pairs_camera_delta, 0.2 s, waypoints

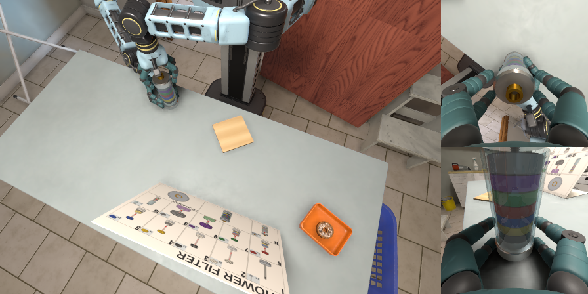R -200 -190 831, 65 75 -13, -75 61 -25, 53, tips 19 -34 130, 19 36 131, -19 36 131, -19 -35 131. L -198 -229 724, 2 38 92, -94 31 -11, 60, tips 18 38 131, 19 -38 131, -19 -38 131, -19 38 131. Base. Camera 725, -1 -38 -93

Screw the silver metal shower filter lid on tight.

R: position x=+0 y=+0 z=+0 rotation rx=-0.1 ry=-0.1 rz=+0.1 grip=-14 thumb thumb_x=+0 thumb_y=+15 thumb_z=-3 index index_x=+0 index_y=-24 index_z=-6 middle middle_x=+0 middle_y=-26 middle_z=-6 ring ring_x=+0 ring_y=+25 ring_z=-6 | L: position x=-1 y=+0 z=+0 rotation rx=-0.6 ry=-14.1 rz=-34.2 grip=+1 thumb thumb_x=+0 thumb_y=+0 thumb_z=+0 index index_x=+0 index_y=-1 index_z=+0 middle middle_x=+0 middle_y=-1 middle_z=+0 ring ring_x=+0 ring_y=+1 ring_z=+0 | base forward=+0 left=+0 turn_left=+0.0
